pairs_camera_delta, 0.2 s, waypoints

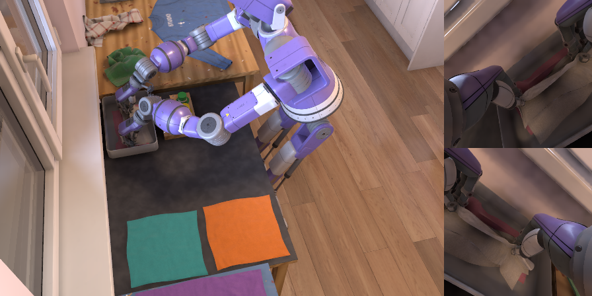R -398 -158 1887, -1 63 78, -96 21 -19, 0, tips 16 38 125, 21 51 126, 5 50 126, -13 47 121. L -361 -33 1789, 2 62 78, 99 -13 8, 0, tips 17 -39 125, 22 -52 126, 3 -48 125, -13 -47 121. Base. Camera 1392, -1 -63 -78

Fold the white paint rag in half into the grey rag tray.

R: position x=+1 y=-10 z=-11 rotation rx=+0.0 ry=+0.1 rz=-0.4 thumb thumb_x=+6 thumb_y=+47 thumb_z=-28 index index_x=-4 index_y=-28 index_z=-15 middle middle_x=+0 middle_y=-14 middle_z=-8 ring ring_x=+0 ring_y=+0 ring_z=+0 | L: position x=+2 y=-9 z=-12 rotation rx=+0.0 ry=-0.3 rz=+0.3 thumb thumb_x=+5 thumb_y=-46 thumb_z=-28 index index_x=-4 index_y=+28 index_z=-15 middle middle_x=+2 middle_y=+13 middle_z=-8 ring ring_x=+0 ring_y=-1 ring_z=+0 | base forward=+0 left=+0 turn_left=+0.0
